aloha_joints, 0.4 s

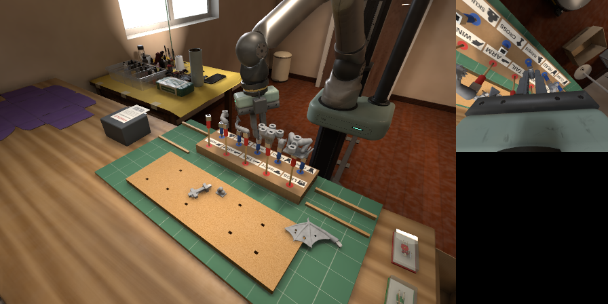R joints 10 34 -7 85 14 66 -66, 592 -109 117, -2 17 -99, -69 71 13, 11. Torso joints 448. Base. Camera 1122 138 491, -66 -44 -61, -56 83 0
[0.171, 0.585, -0.126, 1.483, 0.246, 1.154, -1.149, 0.10, 0.448, 0.000, 0.000, 0.000]

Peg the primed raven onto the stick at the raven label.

[0.137, 0.561, -0.179, 1.531, 0.297, 1.096, -0.901, 0.08, 0.448, 0.000, 0.000, 0.000]
